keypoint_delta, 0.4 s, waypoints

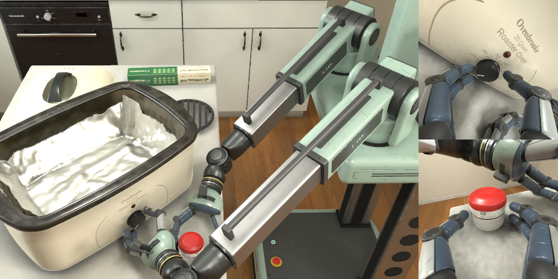R -35 895 635, -28 28 -92, -96 -1 28, 71, tips 0 -44 146, 12 45 147, -12 45 147. L -167 854 665, -52 21 83, 55 -66 51, 53, tips 0 35 145, 12 -35 147, -12 -35 147. Camera 921, 0 66 75, 100 -1 0

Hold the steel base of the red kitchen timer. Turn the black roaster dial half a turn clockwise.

R497504490474499509527499493t500513499i500489500m500489500 L496503507488514489511486510t500489499i500509499m500509499
